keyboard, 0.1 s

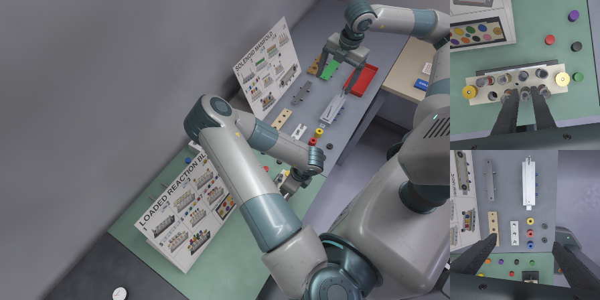R 381 777 776, 1 100 1, 71 0 -71, 110. L 202 995 451, -14 99 10, 58 0 81, 25. Base. Camera 1095, -1 85 53, 100 1 0

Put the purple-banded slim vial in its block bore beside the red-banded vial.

R> a24 f5 w1 i1 q4 x10 L> a2 r18 z6
